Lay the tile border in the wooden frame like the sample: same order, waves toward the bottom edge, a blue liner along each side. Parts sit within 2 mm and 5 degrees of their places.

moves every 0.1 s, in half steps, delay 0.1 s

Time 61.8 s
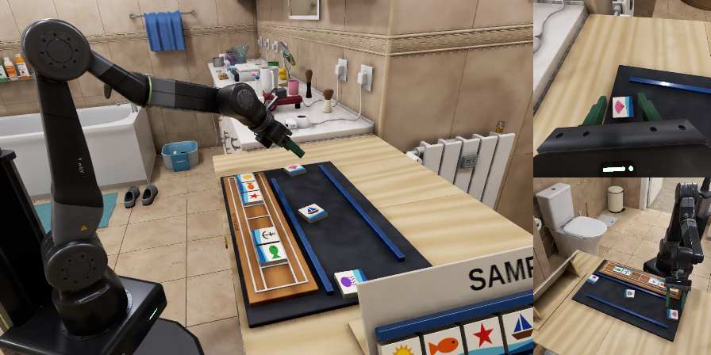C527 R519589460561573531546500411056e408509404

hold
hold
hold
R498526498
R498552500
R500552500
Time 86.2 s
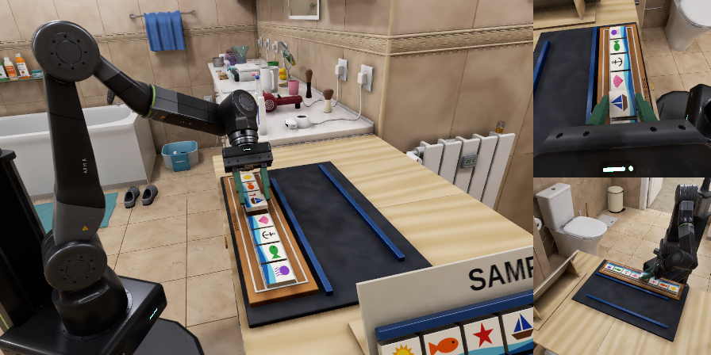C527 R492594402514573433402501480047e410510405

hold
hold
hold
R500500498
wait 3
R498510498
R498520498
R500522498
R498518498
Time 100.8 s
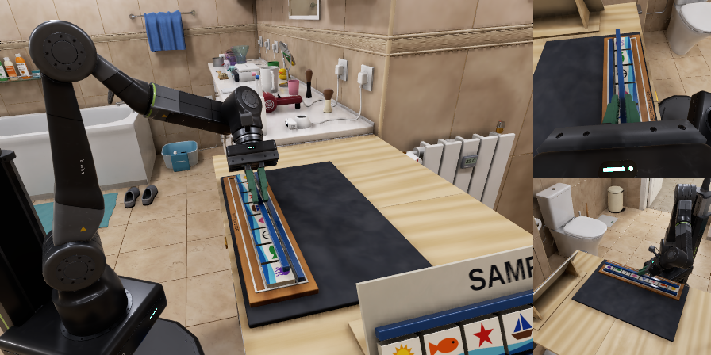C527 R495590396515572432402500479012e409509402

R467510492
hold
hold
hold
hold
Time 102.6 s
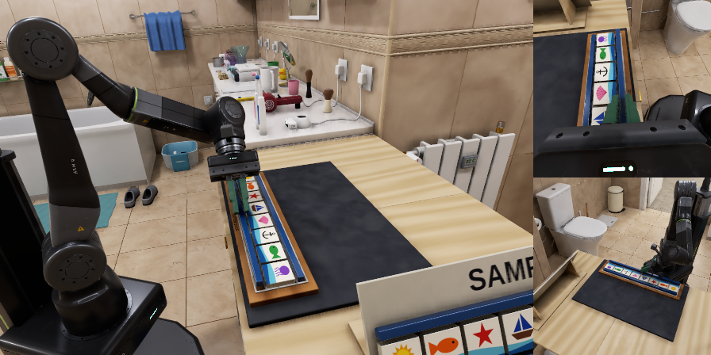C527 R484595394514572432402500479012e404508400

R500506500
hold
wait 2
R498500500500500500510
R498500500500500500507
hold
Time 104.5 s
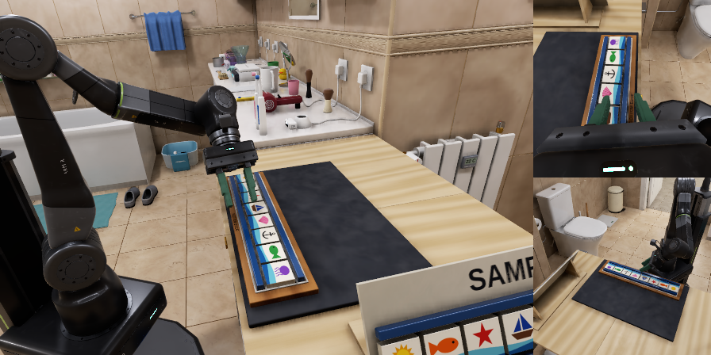C527 R486589394526575439408499461054e396507395

R508460501511446508537
R508452501511446510500
R510450503509446509500
R510450503507446509500
R508452503507446511500
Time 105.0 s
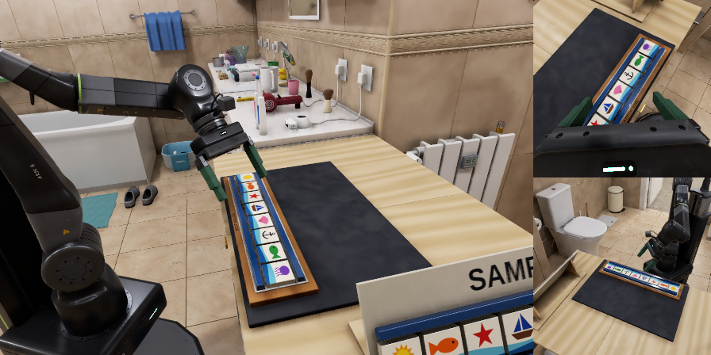C527 R488579395545582465439500421110e379507384

R508452503507444511500
R508452503504444513500
R508450503502446512500
R508452503500446512500
R507454505500448512500
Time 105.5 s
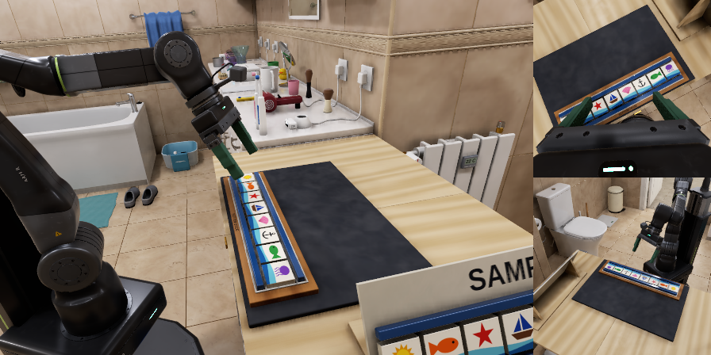C527 R490566396546589494486500401110e373508384

R505456505498452512500
R504466503499460510500
R504476501499472506500
R502488500499486504500
hold
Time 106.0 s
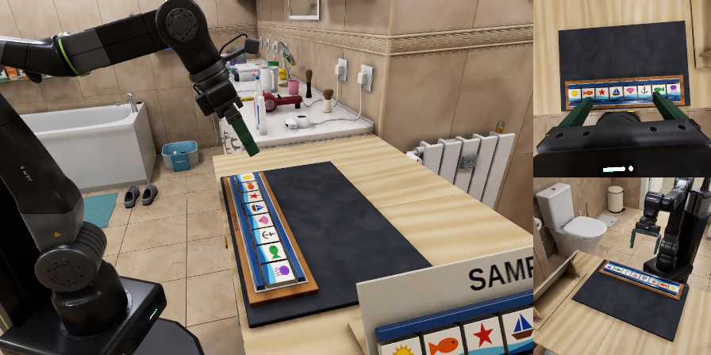C527 R491555397537592510526500403110e378507387

hold
hold
hold
hold
hold
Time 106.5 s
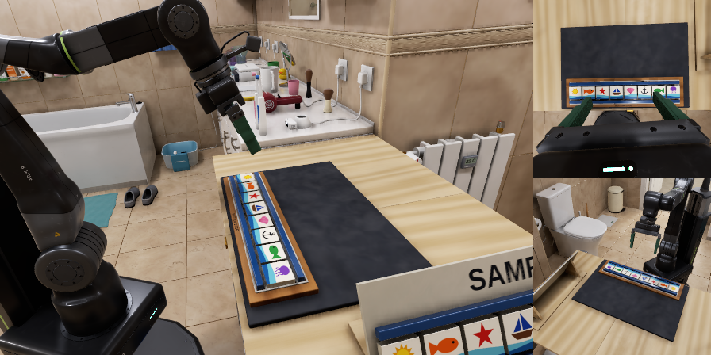C527 R491555397536593511527501404110e378507387

hold
hold
hold
hold
hold
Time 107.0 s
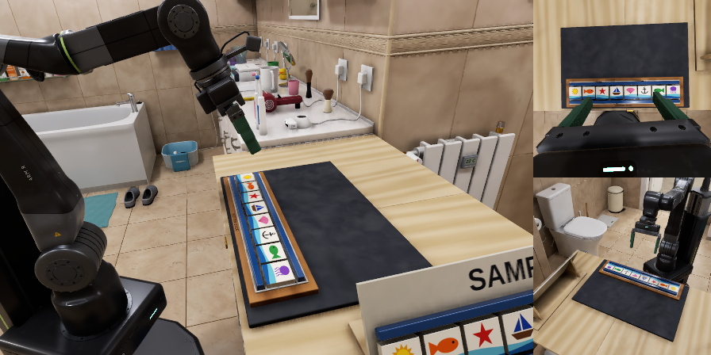C527 R491555397536593511527500404110e378507387

done
